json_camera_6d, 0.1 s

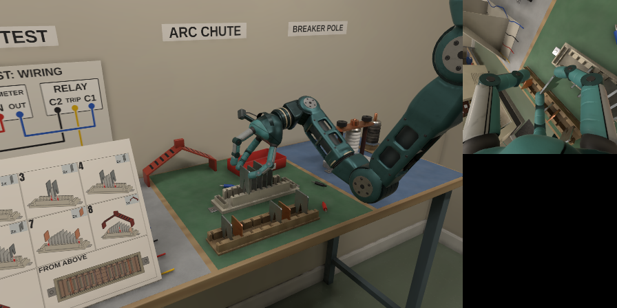R 28 33 889, -58 82 -3, 65 48 58, 50, tips 0 -28 150, 31 18 152, -30 18 152. Base. Camera 1361, -1 -93 -38
{"arm": {"position": [0.028, 0.033, 0.889], "rotation": [-0.490, -0.316, 0.812, 0.654, 0.482, 0.583], "gripper": 0.050, "thumb": [0.000, -0.028, 0.150], "index": [0.031, 0.018, 0.152], "middle": [-0.030, 0.018, 0.152]}, "base": [0.000, 0.000, 0.000]}

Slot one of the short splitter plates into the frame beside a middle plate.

{"arm": {"position": [0.022, 0.028, 0.919], "rotation": [-0.488, -0.322, 0.812, 0.655, 0.480, 0.584], "gripper": 0.035, "thumb": [0.000, -0.029, 0.150], "index": [0.022, 0.013, 0.149], "middle": [-0.022, 0.013, 0.149]}, "base": [0.000, 0.000, 0.000]}
